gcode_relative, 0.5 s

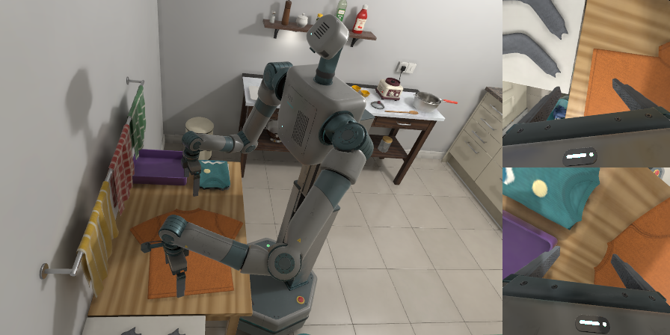R 427 -282 105, 0 0 -100, 0 100 0, 128. L 649 205 172, 0 0 -100, 0 -100 0, 128. Base. Camera 811 823 1238, -41 -64 -65, -89 43 13

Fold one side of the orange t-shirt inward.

T1 G91 G1 X-3.5 Y11.1 Z0.2 A0.0 B0.2 C2.6 S48.0
T2 G91 G1 X-5.6 Y-1.4 Z-0.1 A0.0 B0.2 C-3.8 S48.0
